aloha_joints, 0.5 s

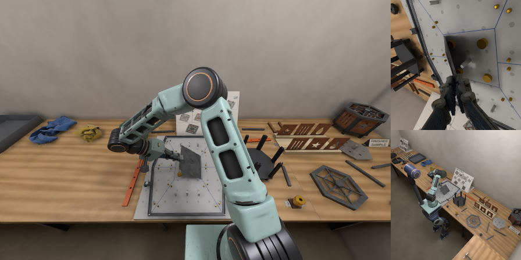R joints -17 50 53 103 -61 96 90, 377 217 969, 23 -66 -71, 0 73 -68, 3. Torso joints 371. Base. Camera 3 135 1513, 73 0 -69, 0 -100 0
[-0.290, 0.874, 0.921, 1.806, -1.071, 1.681, 1.574, 0.02, 0.371, 0.000, 0.000, 0.000]

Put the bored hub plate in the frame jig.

[-0.365, 0.995, 0.875, 1.732, -1.121, 1.637, 1.628, 0.00, 0.371, 0.000, 0.000, 0.000]
